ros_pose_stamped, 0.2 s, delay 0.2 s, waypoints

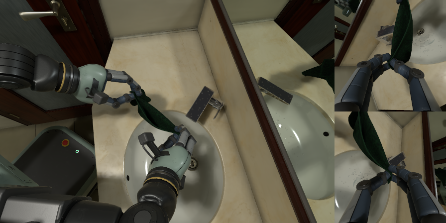R 459 -545 1016, 73 15 -67, 65 -45 61, 0, tips 0 -5 146, 12 4 147, -12 4 147. L 487 -385 1016, 52 -53 -67, -79 -2 -61, 0, tips 0 7 146, 12 -7 148, -12 -5 147. Camera 346 -554 1451, 32 14 -94, 54 -84 6
right_pose: {position: {x: 0.4593, y: -0.5450, z: 1.0161}, orientation: {x: 0.762, y: 0.504, z: 0.378, w: 0.150}}
right_gripper: {position: 0.0000}
right_thumb: {thumb_x: 0.0000, thumb_y: -0.0054, thumb_z: 0.1456}
right_index: {index_x: 0.0115, index_y: 0.0038, index_z: 0.1472}
right_middle: {middle_x: -0.0115, middle_y: 0.0040, middle_z: 0.1471}
left_pose: {position: {x: 0.4873, y: -0.3854, z: 1.0160}, orientation: {x: -0.587, y: 0.700, z: -0.406, w: 0.034}}
left_gripper: {position: 0.0000}
left_thumb: {thumb_x: 0.0000, thumb_y: 0.0068, thumb_z: 0.1465}
left_index: {index_x: 0.0115, index_y: -0.0073, index_z: 0.1479}
left_middle: {middle_x: -0.0115, middle_y: -0.0049, middle_z: 0.1470}

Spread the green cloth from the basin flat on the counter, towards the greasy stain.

right_pose: {position: {x: 0.4592, y: -0.5450, z: 1.0163}, orientation: {x: 0.762, y: 0.504, z: 0.378, w: 0.150}}
right_thumb: {thumb_x: 0.0000, thumb_y: 0.0220, thumb_z: 0.1283}
right_index: {index_x: 0.0115, index_y: -0.0187, index_z: 0.1346}
right_middle: {middle_x: -0.0115, middle_y: -0.0185, middle_z: 0.1346}
left_pose: {position: {x: 0.4872, y: -0.3853, z: 1.0162}, orientation: {x: -0.567, y: 0.714, z: -0.410, w: 0.024}}
left_thumb: {thumb_x: 0.0000, thumb_y: -0.0182, thumb_z: 0.1325}
left_index: {index_x: 0.0115, index_y: 0.0127, index_z: 0.1379}
left_middle: {middle_x: -0.0115, middle_y: 0.0131, middle_z: 0.1380}
